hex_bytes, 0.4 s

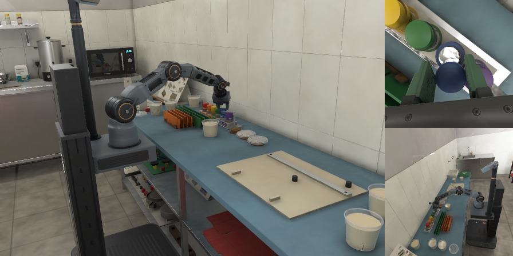R 165 478 1945, 17 85 49, 95 0 -32, 43. Base. Camera 1390, -1 30 95, 100 4 0

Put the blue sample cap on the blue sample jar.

8AE7FD917800800800A54800800800
